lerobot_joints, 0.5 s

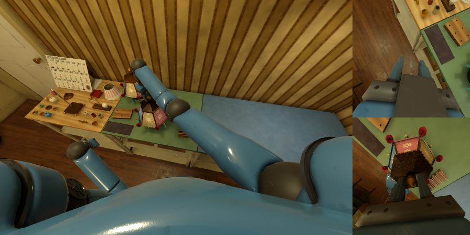R joints -33 64 36 0 -100 168, 634 145 306, 0 -1 -100, 71 -71 0, 34. L joints 43 -10 128 0 -85 -4, 367 484 201, 40 37 -84, 64 -77 -4, 41. Torso joints 732. Base. Camera 100 -4 884, 54 -3 -84, -6 -100 0
{"right_j1.pos": -33.1, "right_j2.pos": 63.9, "right_j3.pos": 36.3, "right_j4.pos": -0.3, "right_j5.pos": -100.4, "right_j6.pos": 168.1, "right_grip.pos": 37, "left_j1.pos": 43.2, "left_j2.pos": -10.2, "left_j3.pos": 127.9, "left_j4.pos": 0.2, "left_j5.pos": -84.6, "left_j6.pos": -4.2, "left_grip.pos": 44, "t1.pos": 732.5, "forward.pos": 0.0, "left.pos": 0.0, "turn_left.pos": 0.0}

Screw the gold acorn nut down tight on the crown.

{"right_j1.pos": -33.2, "right_j2.pos": 63.5, "right_j3.pos": 37.1, "right_j4.pos": -0.4, "right_j5.pos": -100.6, "right_j6.pos": 129.5, "right_grip.pos": 37, "left_j1.pos": 43.2, "left_j2.pos": -10.2, "left_j3.pos": 127.9, "left_j4.pos": 0.2, "left_j5.pos": -84.6, "left_j6.pos": -4.2, "left_grip.pos": 44, "t1.pos": 732.4, "forward.pos": 0.0, "left.pos": 0.0, "turn_left.pos": 0.0}
